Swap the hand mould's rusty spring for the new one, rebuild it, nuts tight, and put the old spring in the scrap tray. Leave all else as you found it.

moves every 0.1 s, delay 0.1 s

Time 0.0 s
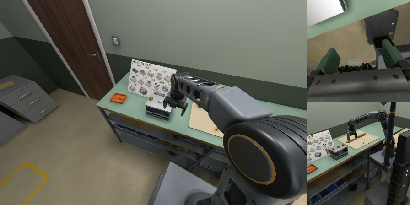C548 R525615341500600500587500451094e541540262 E529548

hold
B500500502
B500500507
B500500516
B500500524
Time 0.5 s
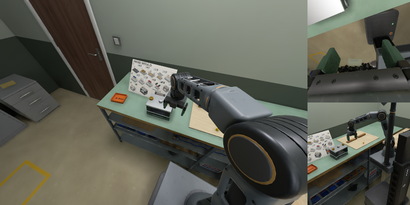C548 R525615341500600500587500451094e541540262 E529548

B500500531
R499500500 B500500538
B500500544
B500500550
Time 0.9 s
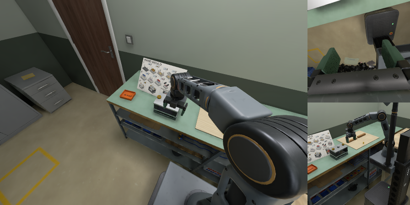C548 R525615341500600500587500451094e542540262 E529548

B500500556
B500500561
B500500566
B500500570
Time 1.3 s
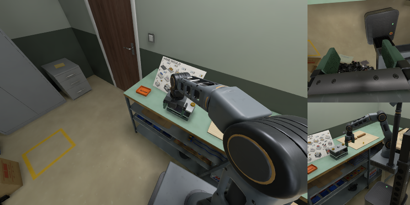C548 R525615341500600500587500451094e542540262 E529548

B500500574
B500500577
R499500499 B500500579
B500500581
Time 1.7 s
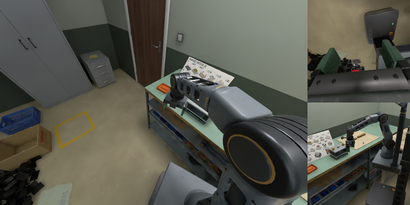C548 R525615341500600500587500451094e542540262 E529548

B500500582
B500500583
B500500582
B500500581
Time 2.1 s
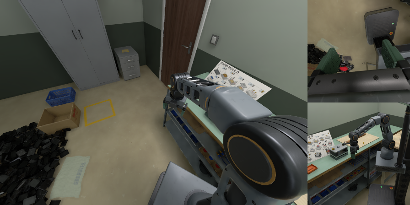C548 R524615341500600500587500451094e542540262 E529548

B500500579
B500500577
B500500574
B500500569
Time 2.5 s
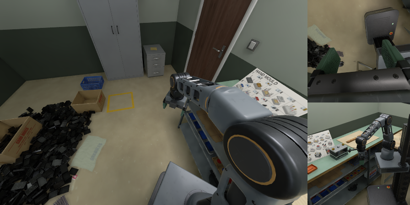C548 R524615341500600500587500451094e541540262 E529548

B500500564
R501500500 B500500560
B500500555
B500500549
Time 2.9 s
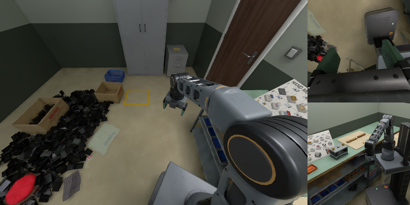C548 R525615341500600500587500451094e541540262 E529548

B500500542
B500500535
R501500501 B500500527
B500500520
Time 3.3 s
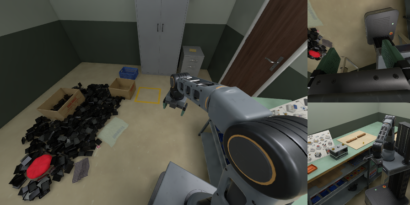C548 R525615341500600501587500451094e542540262 E529548

R501500500 B500500513
B500500507
R501499500 B504500507
B512500517
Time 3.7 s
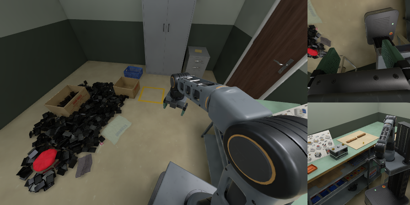C548 R525615341500600501587500451094e541540262 E529548

B521501532
R499501501 B530501547
B537502557
B542502565
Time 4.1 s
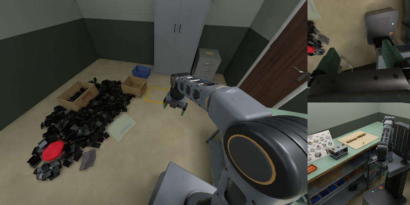C548 R525615341500600501587500451094e541540260 E529548

B546503569
B547503571
B545503568
B542503562
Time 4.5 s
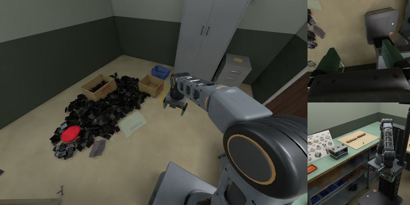C548 R525615341500600500587500451094e541540260 E529548

B536502554
B529501542
B521501530
B511500516
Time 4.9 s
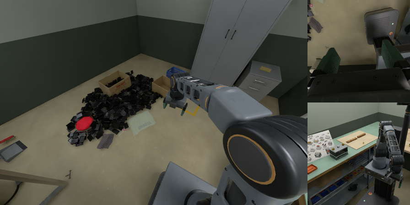C548 R525615341500600500587500451094e541540261 E529548

R501499499 B504500503
B501500494
R501500500 B501500487
B502500479
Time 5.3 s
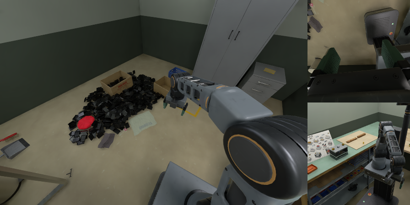C548 R525615341500600501587500451094e541540262 E529548

B503500473
R501500500 B504500467
B505500461
B506500455
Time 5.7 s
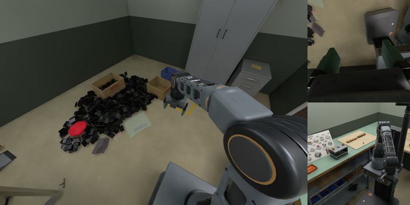C548 R525615341500600500587500451094e541540262 E529548

B507500450
R501500500 B507500444
B508500439
B509500435
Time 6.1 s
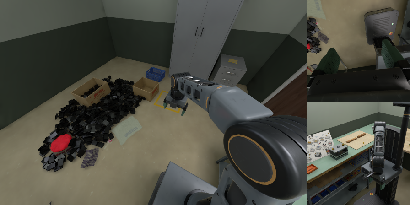C548 R525615341500600500587500451094e540540262 E529548

B509500431
B509500426
B510499423
B511499421
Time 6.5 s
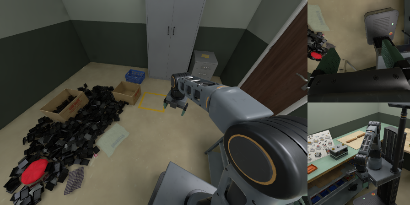C548 R525615341500600500587500451094e540540262 E529548

R501500501 B511499418
B511499417
B511499416
B511499416
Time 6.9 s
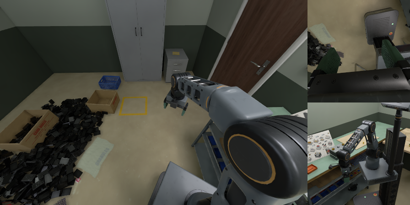C548 R526615342500600500587500451094e540540262 E529548

B511499416
B511499416
B511499418
B511499420
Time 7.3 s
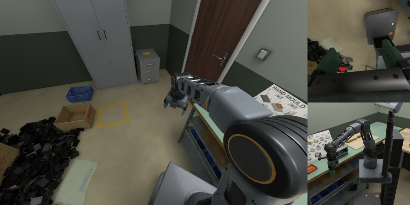C548 R526615341500600500587500451094e540540261 E529548

B511499422
B510499426
B509499429
B509499432
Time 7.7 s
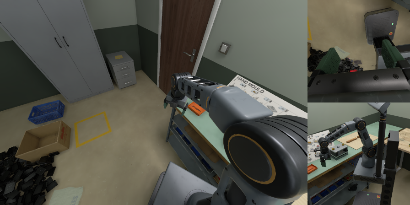C548 R526615341500600500587500451094e540540262 E529548

B508499437
B508500442
R499500499 B507500448
B506500452
